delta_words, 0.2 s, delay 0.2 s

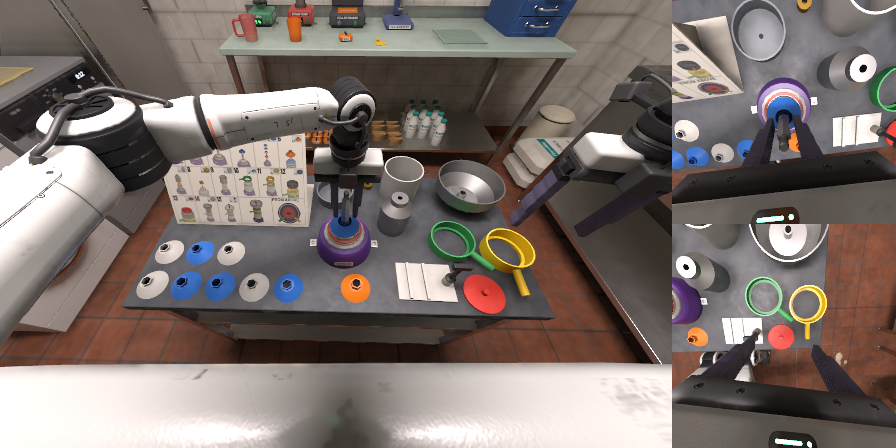R 399 339 244, 0 100 0, 98 0 -20, 104. L 23 431 346, 0 100 0, 100 0 -2, 36. Base. Camera 588, 0 81 58, 100 0 0

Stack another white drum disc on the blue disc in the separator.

R right 0 L left 15 up 88 near 7 tipaway 0
